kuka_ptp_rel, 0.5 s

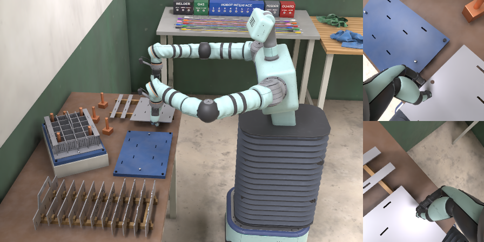R joints 88 35 -51 60 120 -119 170, 643 -93 70, 0 71 -70, 0 -70 -71, 0, tips 12 37 104, 18 45 106, 3 44 105. L joints 87 57 -66 80 127 -103 164, 599 169 55, 0 -71 -70, 0 -70 71, 1, tips 12 -34 104, 18 -48 104, 2 -46 106. Torso joints 178. Base. Camera 343 1882 1105, 7 -85 -52, -100 -8 0

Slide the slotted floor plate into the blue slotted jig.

R: PTP_REL {A1 -0.22, A2 0.30, A3 0.17, A4 0.14, A5 0.03, A6 0.05, A7 -0.25}
L: PTP_REL {A1 0.25, A2 -0.30, A3 -0.16, A4 -0.05, A5 -0.02, A6 -0.12, A7 0.37}
L: GRIP(0.0)
SET_base({forward -1.2, left 127.6, turn_left 0.09})
